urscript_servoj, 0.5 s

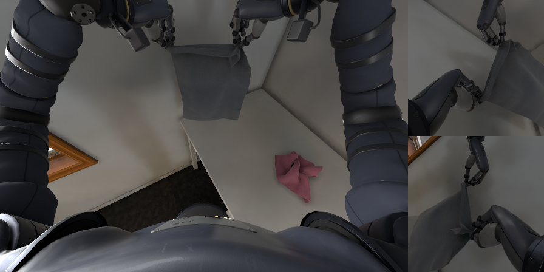R joints 74 36 -35 111 70 -81 -11, 554 -101 1261, 49 8 -87, 37 88 29, 0, tips 16 37 124, 23 52 126, 4 52 127, -12 47 121, -27 49 109. L joints 78 40 -44 119 56 -78 18, 552 100 1263, 53 -5 -85, -61 66 -43, 1, tips 14 -36 125, 21 -52 126, 4 -53 126, -12 -47 121, -28 -49 109. Torso joints 739. Base. Head 0 57. Camera 120 0 1437, 54 0 -84, 0 -100 0
servoj([1.2930, 0.6197, -0.6161, 1.9305, 1.2304, -1.4161, -0.1834]) # right
rq_move(255) # right
set_thumb([0.016, 0.037, 0.124]) # right
set_index([0.023, 0.052, 0.126]) # right
set_middle([0.004, 0.052, 0.127]) # right
set_ring([-0.012, 0.047, 0.121]) # right
set_little([-0.027, 0.049, 0.109]) # right
servoj([1.3537, 0.7002, -0.7712, 2.0855, 0.9722, -1.3595, 0.3148]) # left
rq_move(251) # left
set_thumb([0.014, -0.036, 0.125]) # left
set_index([0.021, -0.052, 0.126]) # left
set_middle([0.004, -0.053, 0.126]) # left
set_ring([-0.012, -0.047, 0.121]) # left
set_little([-0.028, -0.049, 0.109]) # left
set_torso([0.739])
set_base([0.000, 0.000, 0.0000])
set_head([-0.0006, 0.9945])

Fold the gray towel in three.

servoj([1.2887, 0.6273, -0.6108, 1.9405, 1.2317, -1.4160, -0.1797]) # right
set_thumb([0.017, 0.054, 0.118]) # right
set_index([0.020, 0.040, 0.121]) # right
set_middle([0.005, 0.045, 0.123]) # right
set_little([-0.028, 0.049, 0.109]) # right
servoj([1.3564, 0.6970, -0.7728, 2.0906, 0.9704, -1.3653, 0.3189]) # left
rq_move(255) # left
set_thumb([0.017, -0.056, 0.117]) # left
set_index([0.020, -0.040, 0.122]) # left
set_middle([0.004, -0.047, 0.123]) # left
set_little([-0.028, -0.050, 0.109]) # left
set_base([-0.006, 0.000, -0.0217])
